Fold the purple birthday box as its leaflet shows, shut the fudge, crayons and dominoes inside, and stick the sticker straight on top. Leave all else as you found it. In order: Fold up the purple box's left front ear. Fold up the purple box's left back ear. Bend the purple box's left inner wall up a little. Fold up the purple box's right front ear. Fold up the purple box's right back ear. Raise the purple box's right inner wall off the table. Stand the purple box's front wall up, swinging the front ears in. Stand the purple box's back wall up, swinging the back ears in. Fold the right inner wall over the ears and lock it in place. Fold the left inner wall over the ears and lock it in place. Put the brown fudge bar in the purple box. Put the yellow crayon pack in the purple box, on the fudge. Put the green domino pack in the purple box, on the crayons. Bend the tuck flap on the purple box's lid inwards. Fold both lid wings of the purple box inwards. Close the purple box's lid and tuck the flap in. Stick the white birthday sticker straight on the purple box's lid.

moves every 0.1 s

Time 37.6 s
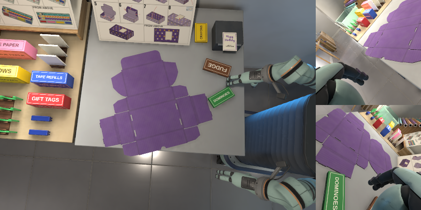C579 R583712312500600500401500515081t513490603i518589604m503590605e670703314 L566697227500600500599500485080t513510603i518411604m503410605e642701214

R501498500 L501498500
B499503498
B496511493
B492522485
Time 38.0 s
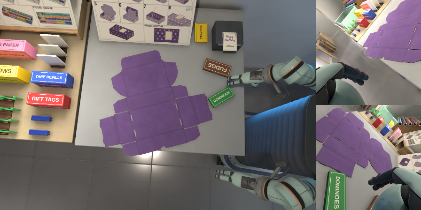C579 R585712311500600499401500517081t513490603i518589604m503590605e671703312 L566697226500600499599499483080t513510603i518411604m503410605e642701212

B489533478
B486543473
R501498495 B483550468
B481555464
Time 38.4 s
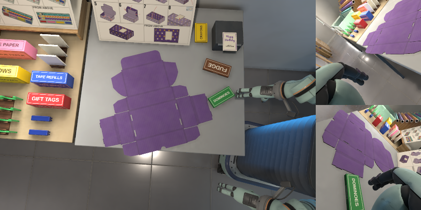C579 R593711296500600500403500525081t513490603i518589604m503590605e679703292 L567697213500600500597500475080t513510603i518411604m503410605e641701195

B481558462
B481560461
B481559462
B482555464
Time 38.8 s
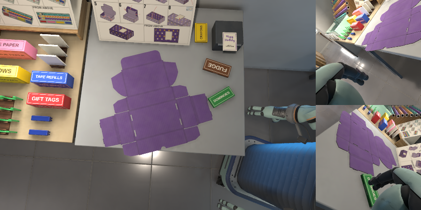C579 R602711278500600500407500537081t513490603i518589604m503590605e686703264 L566697199500600500593500463080t513510603i518411604m503410605e638701172

B483550468
B485542473
B489533478
B493523485
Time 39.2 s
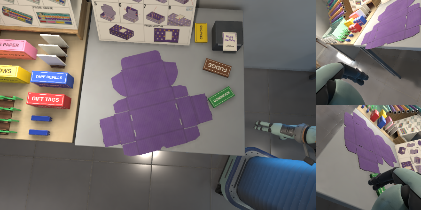C579 R606711264500600500410500544081t513490603i518589604m503590605e690703243 L564697188500600500590500456080t513510603i518411604m503410605e633701156

B496511493
B499506495
B503511490
B506521480
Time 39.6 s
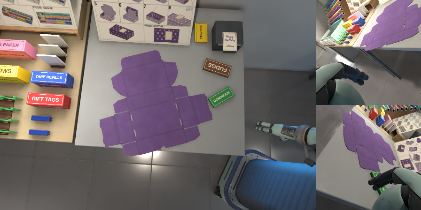C579 R607712264500600499412500547081t513490603i518589604m503590605e689703238 L563697190500600499588500453080t513510603i518411604m503410605e631701152

B509531470
B512541461
B514549454
B516555448
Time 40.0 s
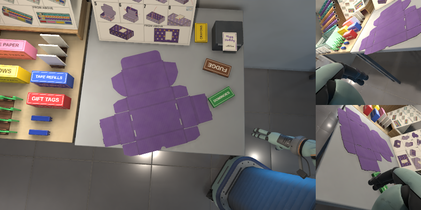C579 R602711256500600500418500558081t513490603i518589604m503590605e682703222 L549697187500600500582500442080t513510603i518411604m503410605e614701143

B518558443
B519560441
B519561442
B518559444
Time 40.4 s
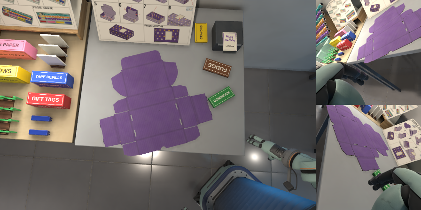C579 R596712248500600500430500571081t513490603i518589604m503590605e668703201 L531697191500600500570500429080t513510603i518411604m503410605e587701136

B517556447
B515550452
B512542459
B509534468
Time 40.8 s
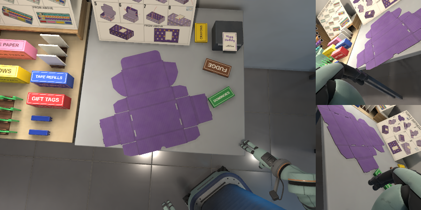C579 R589711243500600500441500580081t513490603i518589604m503590605e654703185 L516698195501600500559500420080t513510603i518411604m503410605e564701133

B507524477
B504513488
B502506495
B505507495
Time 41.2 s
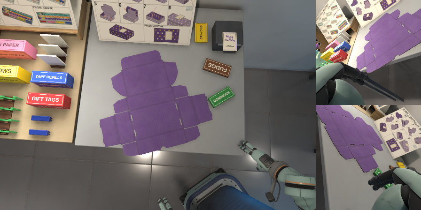C579 R588711242500600500444500583081t513490603i518589604m503590605e649703180 L513697197500600500556500417080t513510603i518411604m503410605e556701132

B512513489
B520521483
B526529478
B532536472
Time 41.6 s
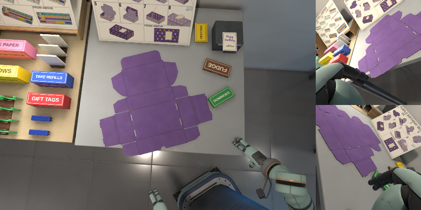C579 R579711245500600500449500586081t513490603i518589604m503590605e638703180 L503697204500600500551500414080t513510603i518411604m503410605e543701137

B537540468
B540544465
B542547463
B543547462
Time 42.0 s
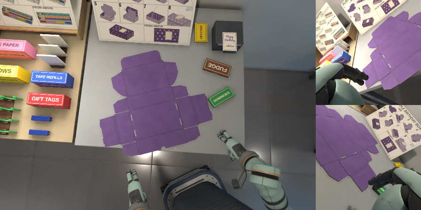C579 R564711252500600500458500591081t513490603i518589604m503590605e616703181 L483697220500600500542500409080t513510603i518411604m503410605e517701148

B544547462
B542546463
B539543466
L502498499 B536539469
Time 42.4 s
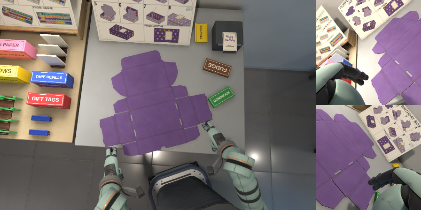C579 R549712261500600500469500595081t513490603i518589604m503590605e593703184 L465698239500600500531500405080t513510603i518411604m503410605e491701163

B531534473
B524528478
B518521484
B512513490
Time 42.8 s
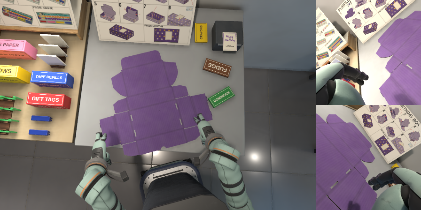C579 R541712267500600500475500597081t513490603i518589604m503590605e579703187 L456698249500600500525500403080t513510603i518411604m503410605e476701173

hold
hold
hold
hold
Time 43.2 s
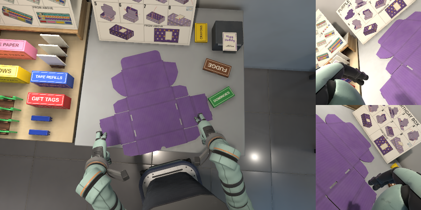C579 R542711267500600500475500597081t513490603i518589604m503590605e578703188 L457697249500600500525500403080t513510603i518411604m503410605e475701174

hold
hold
L499498499
R501497499e496504501 Le504503505
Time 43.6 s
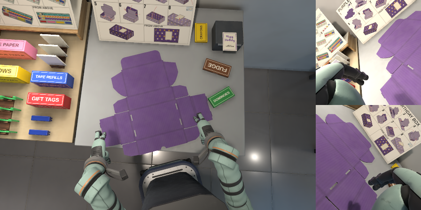C579 R541711267500600500475500597081t513490603i518589604m503590605e578703188 L456697250500600500525500403080t513510603i518411604m503410605e475701175

R501498498e494508502 L502498499e505506508
Re494508502 L501499499e505507508
Le503503505
hold
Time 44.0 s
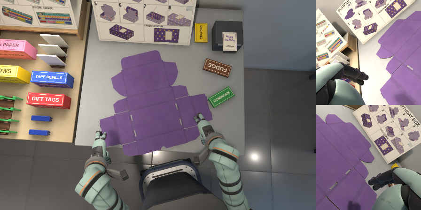C579 R541712267500600500475500597081t513490603i518589604m503590605e575706189 L456697250500600500525500403080t513510603i518411604m503410605e477704177

hold
hold
R501499499
hold
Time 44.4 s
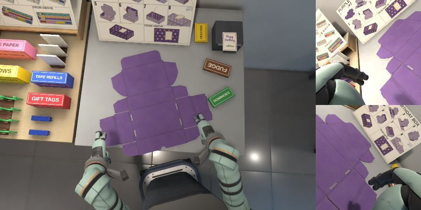C579 R542711267500600500475500597081t513490603i518589604m503590605e576706189 L457697250500600500525500403080t513510603i518411604m503410605e477704177

Li499500500m500504500
Li498500500m500524497
Li496500500m501545480
Li496500500m501544466
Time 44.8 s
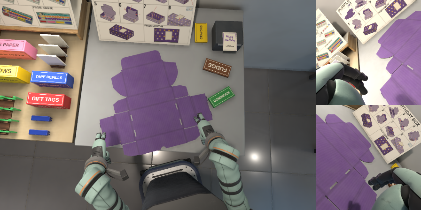C579 R541711267500600500475500597081t513490603i518589604m503590605e576706189 L456697250500600500525500403069t513510603i515411604m505447594e476704177

Lm501527463
Lm500508478
Lm501502490
Lm500501496
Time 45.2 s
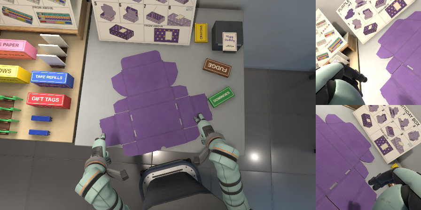C579 R541712267500600500475500597081t513490603i518589604m503590605e576706189 L456697250500600500525500403060t513511603i513412604m505463564e476704177

hold
Ri499500500m500496500
Ri498500500m500476497
Ri496500500m501455480
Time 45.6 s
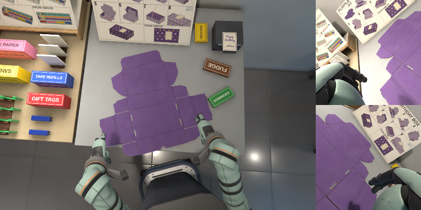C579 R541712267500600500475500597079t513490603i516589604m504574604e576706189 L456697250500600500525500403060t513511603i513412604m505463563e476704177

Ri496500500m501455466
Rm501473462
Rm501491479
Rm501498493
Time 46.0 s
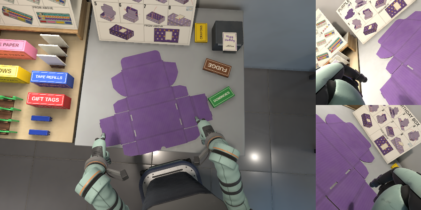C579 R541712267500600500475500597060t513490603i513588604m505537566e576706189 L456697250500600500525500403060t513511603i513412604m505463563e476704177

Rm500500496
R500498500500499500500t500502501i500498501 L500499499500501500500t500498501i500502501
R496495504501490501500t500507501i500493499m500500497e514501516 L501502500501510500500t500493501i500507499e482503495
R492492510501480501500t500510498i500488494e530500533 L502505501502520499500t500490498i500512494e461504489
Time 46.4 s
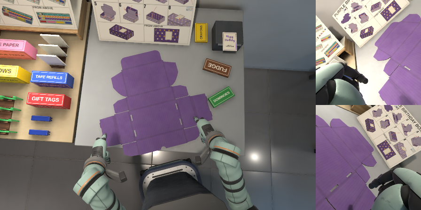C579 R540711268499600501465499594054t513493604i513582605m505537563e578706192 L457698250500600501514501401054t513507604i513418605m505463563e473704176

R490490513501475501500t500512494i500488489e536496542 L501506501502525499500t500488494i500512489e450502487
R490490513501474502500i500489488e538491544 L501507500501526499500i500511488e446498486
R490491512500474502500i500490492e530489540 L502507500501526499500i500510492e446493487
R489491512500474502500t497498492i501490496 L502507500502525498500t497502492i501510497e456491490
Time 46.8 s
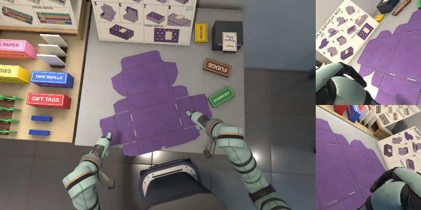C579 R535707275498600501431498573030t513509607i513566592m505537562e593703210 L457702251501600502476502403030t514491607i513434592m505463563e450703171

R488493512501474502500i500498499 L502508499502525498500i500502499e473493494
R486496511501474502500t499499488i501496500 L502510499502526498500t499501488i501504500e484495498
R482502509501474502500t499506492i500498500 L503512499502526498500t499494492e489497500
R478510507500475501500t500510495i500497500 L504515499502525498500t500490495i500503500e493498500
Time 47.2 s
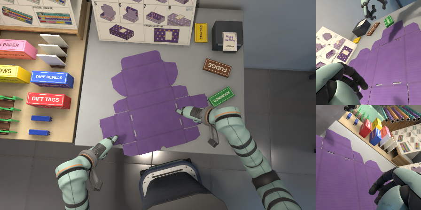C579 R528708279496600500408496540026t513511592i514562591m505537562e594698222 L459708251505600504440506420026t513489592i514439592m505463563e442701169

R474520503500477499500t500505499i500498500 L506521498503525497500t500496499i500502499e499500499
R470528499501479499500t500505499i501492498m500500498 L508528496503525496500t500495499i501508498m501500498e503501498
R468532497501481499500t500502499i500500501m500499500 L509531494503525496500i499500500m501500500e504501500
R468532496501482499500t501503499i500502500m500500501e483493514 L510531494503525497500i500498501e504501504
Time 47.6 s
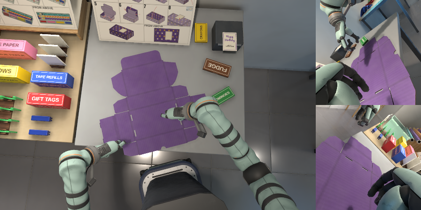C579 R514721279498600499400498509018t513517591i514558591m505536562e586696227 L462721249512599505415513449018t513483591i514442591m506463562e442701169

R469533496501482499500m500500501e484490518 L510531495503525497500t501498500m500500501e504500508
R471532497501482499500e482488519 L509529496503523497500
R481519498501489499500e488490514 L506517497502515498500
R494505499 L503505498
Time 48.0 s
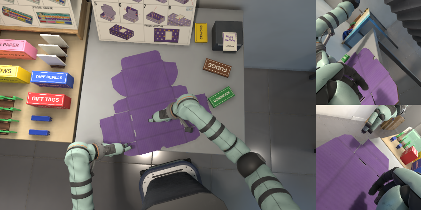C579 R504732279500600500401500489018t514518590i514561591m505537562e580692235 L466731248517598504405518475017t514482591i514439592m505463562e444701172

R500499498
hold
hold
hold
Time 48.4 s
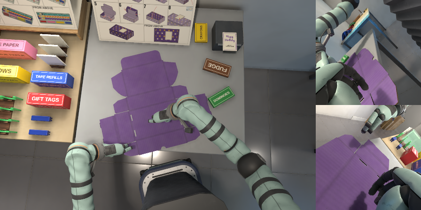C579 R504732278500600500401500489018t514518590i514561591m505537562e580692235 L466731248517598504405518475017t514482591i514439592m505463562e444701172

L500498500
R501497500 L500497500
hold
hold
hold
